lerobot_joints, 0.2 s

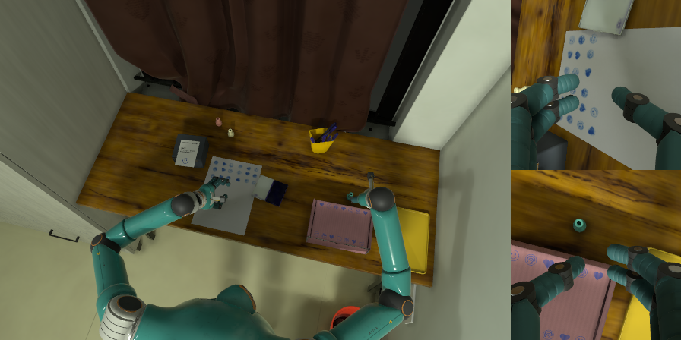R joints 55 57 -15 90 58 -97 95, 585 -366 990, 38 2 -92, 31 -95 11, 21, tips 0 -19 146, 12 19 146, -12 19 147. L joints 47 49 -33 118 44 -72 61, 531 131 928, 59 -34 -73, -80 -13 -59, 31, tips 0 24 145, 12 -24 146, -12 -24 146. Torso joints 473. Base. Camera 44 -156 2242, 41 13 -90, 23 -97 -4
{"right_j1.pos": 55.4, "right_j2.pos": 56.8, "right_j3.pos": -15.3, "right_j4.pos": 89.6, "right_j5.pos": 58.1, "right_j6.pos": -96.9, "right_j7.pos": 94.7, "right_grip.pos": 16, "right_thumb_x.pos": 0.0, "right_thumb_y.pos": -19.3, "right_thumb_z.pos": 145.6, "right_index_x.pos": 11.5, "right_index_y.pos": 18.5, "right_index_z.pos": 146.5, "right_middle_x.pos": -11.5, "right_middle_y.pos": 18.5, "right_middle_z.pos": 146.7, "left_j1.pos": 46.7, "left_j2.pos": 49.0, "left_j3.pos": -32.9, "left_j4.pos": 117.9, "left_j5.pos": 43.9, "left_j6.pos": -71.8, "left_j7.pos": 60.5, "left_grip.pos": 24, "left_thumb_x.pos": 0.0, "left_thumb_y.pos": 23.9, "left_thumb_z.pos": 144.8, "left_index_x.pos": 11.5, "left_index_y.pos": -23.6, "left_index_z.pos": 146.3, "left_middle_x.pos": -11.5, "left_middle_y.pos": -23.8, "left_middle_z.pos": 145.9, "t1.pos": 473.2, "forward.pos": 0.0, "left.pos": 0.0, "turn_left.pos": 0.0}

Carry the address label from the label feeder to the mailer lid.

{"right_j1.pos": 55.4, "right_j2.pos": 56.8, "right_j3.pos": -15.3, "right_j4.pos": 89.5, "right_j5.pos": 58.1, "right_j6.pos": -96.9, "right_j7.pos": 94.7, "right_grip.pos": 16, "right_thumb_x.pos": 0.0, "right_thumb_y.pos": -19.5, "right_thumb_z.pos": 145.7, "right_index_x.pos": 11.5, "right_index_y.pos": 18.1, "right_index_z.pos": 146.9, "right_middle_x.pos": -11.5, "right_middle_y.pos": 18.5, "right_middle_z.pos": 146.8, "left_j1.pos": 40.9, "left_j2.pos": 55.4, "left_j3.pos": -29.6, "left_j4.pos": 118.2, "left_j5.pos": 44.0, "left_j6.pos": -64.7, "left_j7.pos": 55.3, "left_grip.pos": 22, "left_thumb_x.pos": 0.0, "left_thumb_y.pos": 23.9, "left_thumb_z.pos": 145.8, "left_index_x.pos": 11.5, "left_index_y.pos": -22.6, "left_index_z.pos": 147.3, "left_middle_x.pos": -11.5, "left_middle_y.pos": -22.8, "left_middle_z.pos": 146.9, "t1.pos": 473.2, "forward.pos": 0.0, "left.pos": -0.1, "turn_left.pos": 0.0}
